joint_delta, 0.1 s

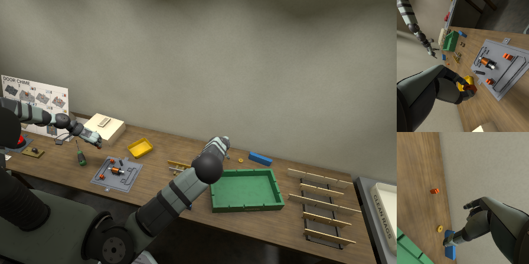R joints 124 36 14 77 15 1 -71, 647 -425 145, 16 -44 -89, 94 34 0, 55, tips 12 -6 104, 13 87 104, 5 36 62, -8 34 55. L joints 138 24 -6 108 -31 -25 -103, 484 200 149, 27 -4 -96, 1 100 -4, 5, tips 15 -26 105, 15 -49 106, 6 -38 53, -8 -36 47. Torso joints 781. Base. Camera -40 -421 972, 67 15 -72, 26 -96 5

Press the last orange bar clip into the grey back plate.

R444453527444505494531486t500511500i500490501m500500500r500500500 L499500500499500499500495t501487496i500513495m500500500r500500500 B500500500
